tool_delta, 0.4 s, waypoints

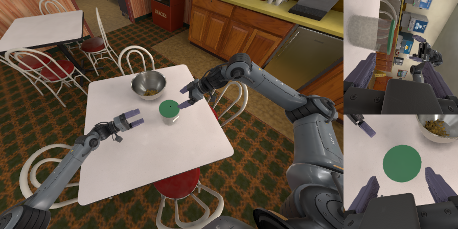R 54 485 382, -64 76 9, 14 0 99, 94. L -179 557 313, 89 0 45, 0 -100 0, 94. Base. Head -26 60. Camera 1480, 0 86 51, 100 0 0

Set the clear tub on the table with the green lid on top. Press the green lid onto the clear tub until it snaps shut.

R500500500 L500501499500500500500 B500500500
